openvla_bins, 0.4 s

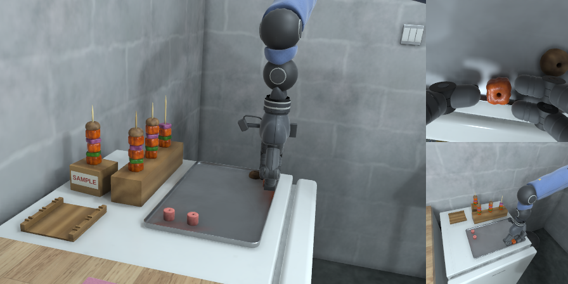R 135 99 1021, -5 95 31, 14 -30 94, 34, tips 0 -29 158, 15 27 160, -15 27 160. Base. Camera 419, 6 -95 -31

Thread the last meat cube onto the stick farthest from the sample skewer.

128 128 128 128 128 128 40 128 133 128 128 124 128 128 124 128 128 128 128
